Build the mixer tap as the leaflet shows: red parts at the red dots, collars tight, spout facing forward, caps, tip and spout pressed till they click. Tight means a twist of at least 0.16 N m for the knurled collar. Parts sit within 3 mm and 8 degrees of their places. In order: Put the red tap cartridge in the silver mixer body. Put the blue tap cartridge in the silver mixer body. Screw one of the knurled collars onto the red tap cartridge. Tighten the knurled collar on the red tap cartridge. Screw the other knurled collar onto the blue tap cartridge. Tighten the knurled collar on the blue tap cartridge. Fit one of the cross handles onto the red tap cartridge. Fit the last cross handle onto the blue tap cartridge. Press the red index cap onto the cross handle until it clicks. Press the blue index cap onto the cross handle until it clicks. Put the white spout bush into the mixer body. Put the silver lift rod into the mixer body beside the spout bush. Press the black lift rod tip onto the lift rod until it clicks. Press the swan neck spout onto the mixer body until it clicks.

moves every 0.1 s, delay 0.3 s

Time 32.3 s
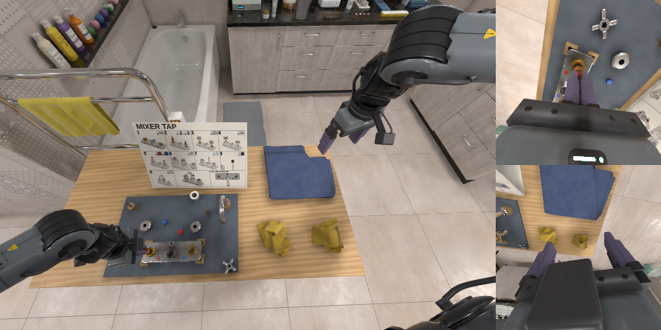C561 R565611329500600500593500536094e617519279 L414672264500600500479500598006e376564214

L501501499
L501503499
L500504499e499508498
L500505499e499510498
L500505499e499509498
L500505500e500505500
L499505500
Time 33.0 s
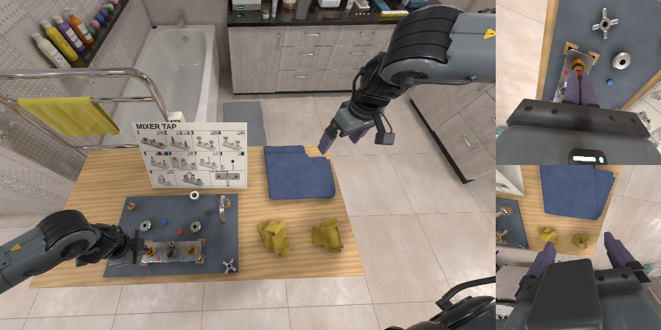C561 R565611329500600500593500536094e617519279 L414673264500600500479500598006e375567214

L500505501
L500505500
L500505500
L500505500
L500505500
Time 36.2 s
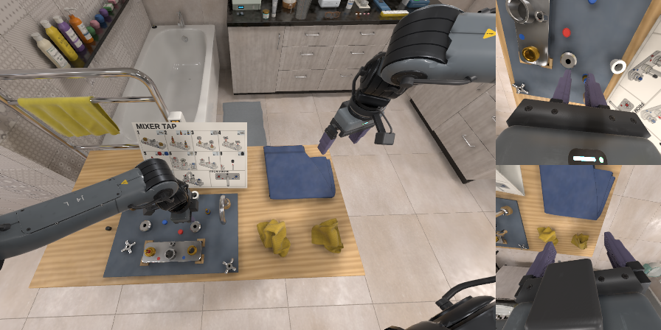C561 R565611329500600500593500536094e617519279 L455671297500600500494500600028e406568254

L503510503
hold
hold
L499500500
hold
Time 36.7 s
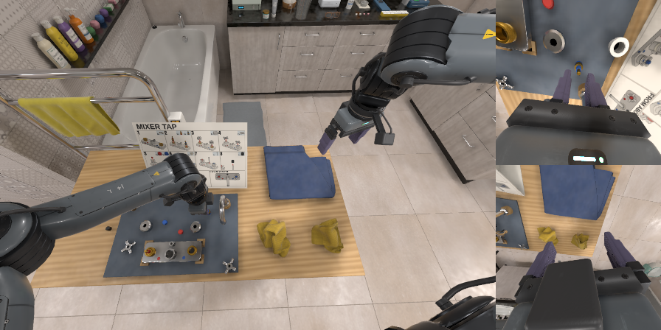C561 R565611329500600500593500536094e617519279 L461677301500600500496500600028e413573258

hold
L500506500
L500512500
L501515500
L501515500
L500512500
L500507500
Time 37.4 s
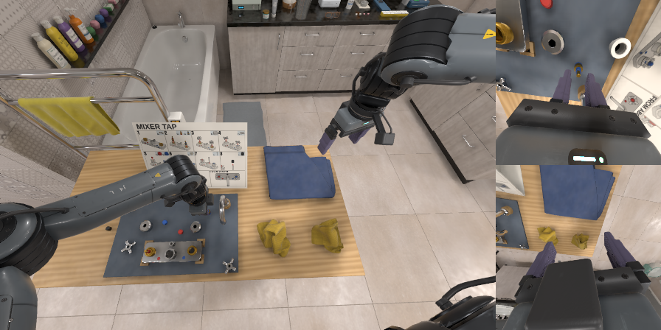C561 R564614328500600500593500536094e616522278 L459683301500600500496500600028e412578258

L500503500
hold
L500500500500500500471
hold
hold
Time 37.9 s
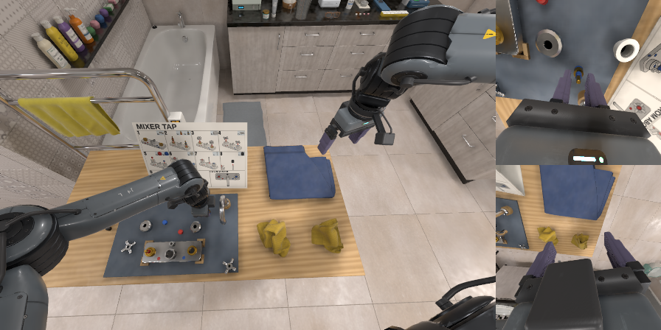C561 R565611329500600500593500536094e617519279 L461685301500600500496500600028e415578259

hold
hold
hold
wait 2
L500499500
L500493500
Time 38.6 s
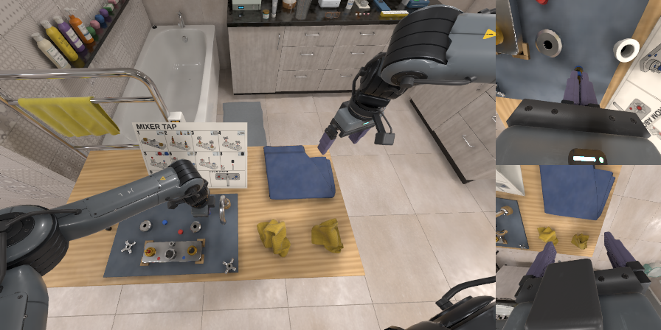C561 R565611329500600500593500536094e617519279 L461685301500600500496500600006e415578259

L499485498
L496477490500498500500
L494472479500497500500
Re499500500 L490474465500495500500e472482483
L487481454499494500500e469486478
L486488449499494500500e469493475
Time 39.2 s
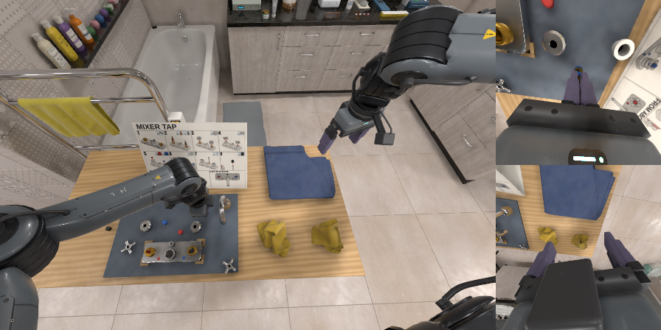C561 R564614328500600500593500536094e616522278 L459680297500600500494500600006e407575255

L487493451499493499500e471496474
L489498457499494499500
L491503466500495500500
L495508479
L497509491499499500500
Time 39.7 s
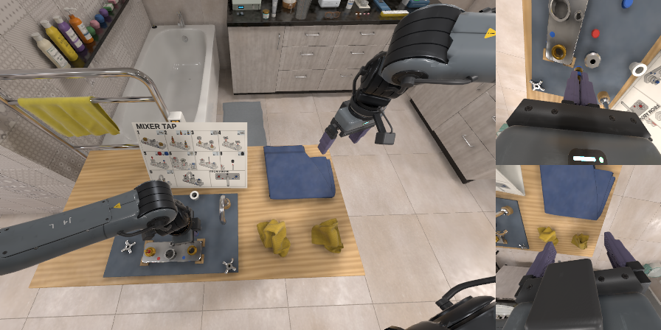C561 R565611329500600500593500536094e617518279 L453668273501600500482500598006e393568243

L499505498
hold
L500500500
hold
L500501500
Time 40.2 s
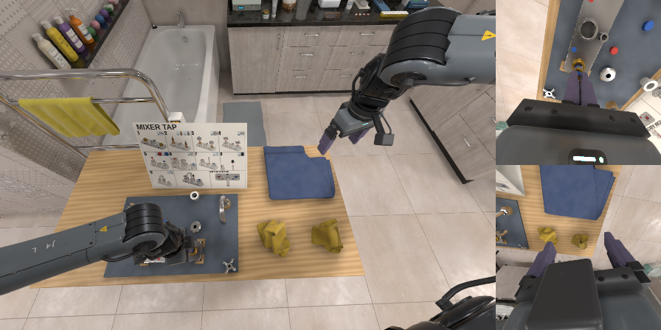C561 R564611328500600500594500535094e615519278 L449672265500600500480500598006e388571240

L500503500
L500504500
L500505500
L500505500
L500505500
L500505500
L500505500
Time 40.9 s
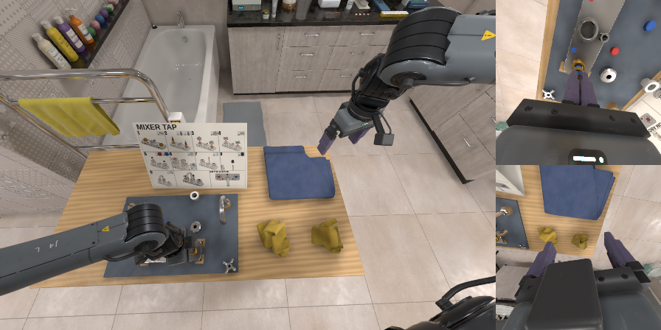C561 R563611329500600500593500537094e616519280 L450674264500600500478500598006e390573238

L500505500
L500505500
L500505500
L500505500
L500506500
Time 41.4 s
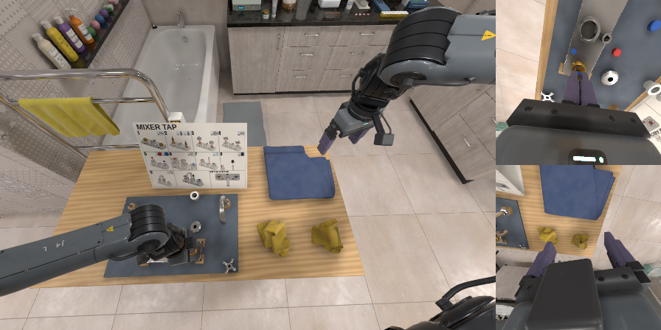C561 R563611329500600500593500537094e616519280 L450677264500600500478500598006e390575238

L500505500
L500505500
hold
L500500500
hold
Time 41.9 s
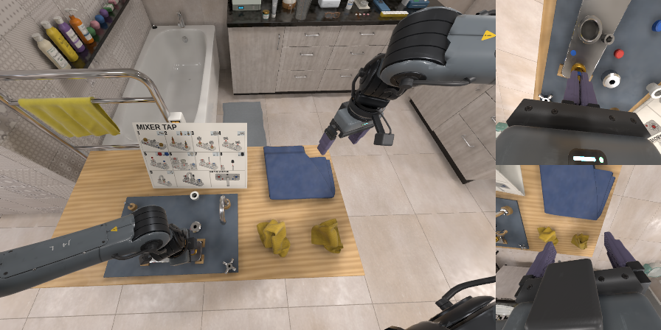C561 R563611329500600500593500537094e616519280 L450680264500600500478500598006e391576239

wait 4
L500500500500500500513
hold
hold
hold
L500499501
L500492500
L499483501
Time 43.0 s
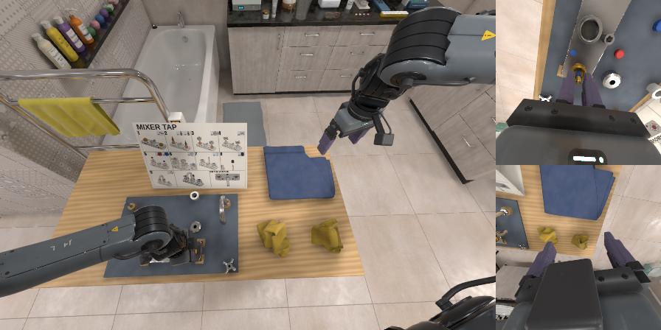C561 R564611328500600500594500535094e615519278 L449680265500600500480500598019e389576241

L491479504501497500500
L481479508500493501540
L465486515500487500500
L451494523500482500500
L442500525500480500500
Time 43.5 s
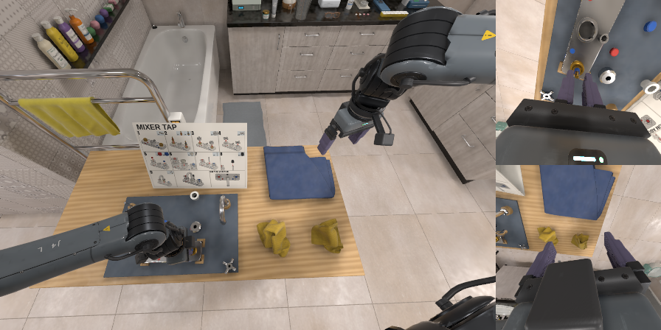C561 R563611329500600500593500537094e616519280 L447673266500600500475500597019e388571236

L442502526500480500500e489495481
L442505525500479500500
L444509525500479500500
L454518519500481500500
L468526514500483501500
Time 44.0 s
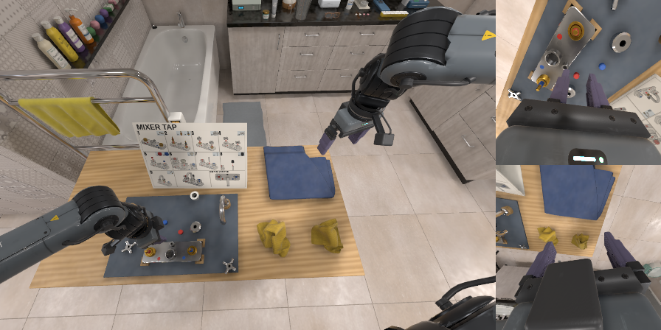C561 R564611328500600500594500535094e615519278 L418670279500600500444500583048e379569226

L483526508500488501500
L495520503501494500500
L499511501
L500503500
hold
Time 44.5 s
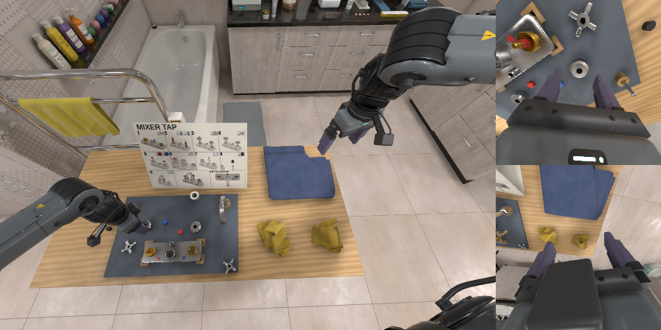C561 R564611328500600500594500535094e615519278 L400681287500600500422501563059e379576227

hold
hold
hold
L501507500
L502514501
L502518500
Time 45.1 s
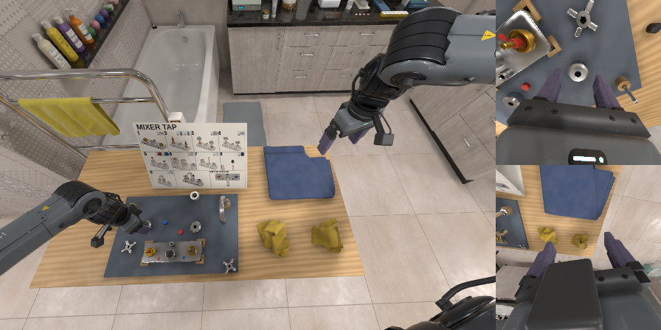C561 R563611329500600500593500537094e616519280 L400684286500600500420500561059e381576225

L501518500500500501500
L500514500
L500509500500500500460e503502505
L499504500500500500460
L499500501500500500460
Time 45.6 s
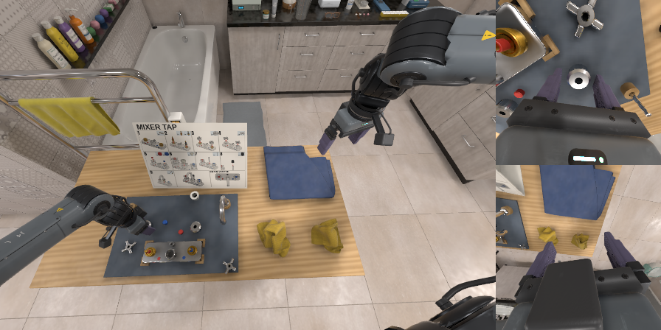C561 R564611329500600500593500537094e616519280 L401692286500600500420500561059e383581227

hold
L500500500500500500460
L500500499500500500490
L500499499500500500490
L500492500500499500490
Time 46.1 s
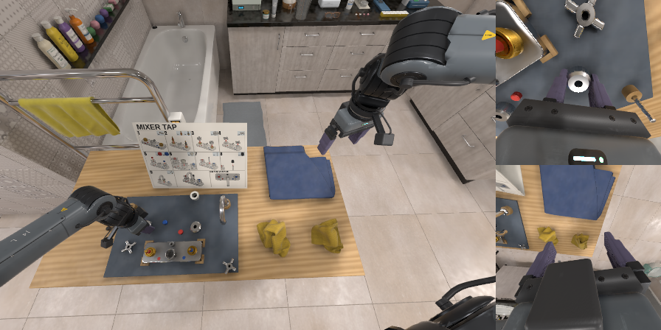C561 R563611329500600500593500537094e616519280 L401693286500600500420500561041e383581228

L501483499500497500500
L504471493500488500500
L508463485500477500500
L514464472500467500500
L520470461500460499500e485489470
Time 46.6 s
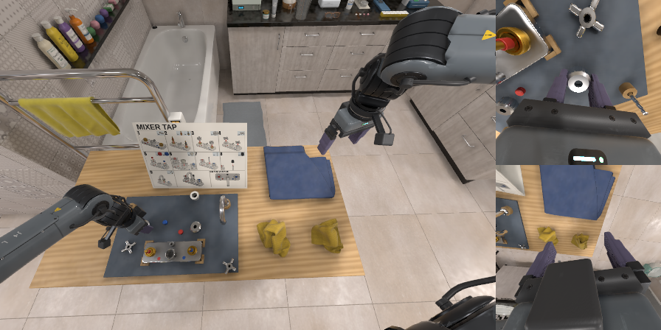C561 R564611328500600500594500535094e615519278 L401685286500600500416500555041e380577227

L521480459499457499500
L518490464499458500500
L513504475499466500500
L506513487500476499500
L503516495500488499500
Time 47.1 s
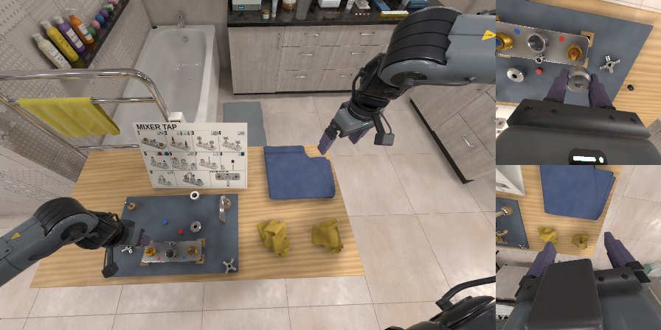C561 R563611329500600500593500537094e616519280 L411672266499600500401499483041e374574210

L501514499500496500500
L500507501
L499502500
hold
hold
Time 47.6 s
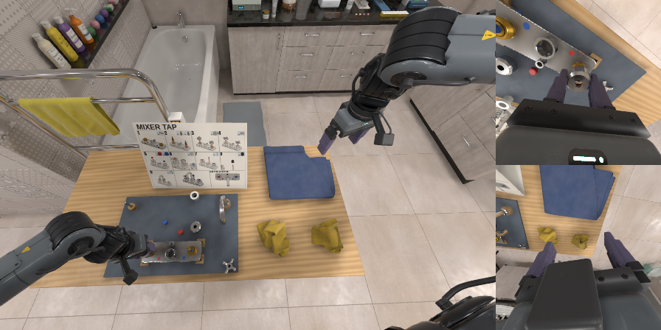C561 R564611329500600500593500537094e616519280 L413678263500600500408500461041e374578209

hold
L500502500
L500504501
L500505501
L500505500
L500505500
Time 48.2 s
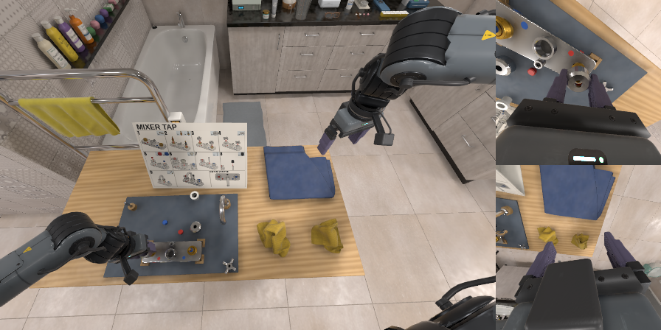C561 R563611329500600500593500537094e616519280 L413680263500600500408500461041e374579209

L500505500
L500505500
L500505500
L500505500
L500505500
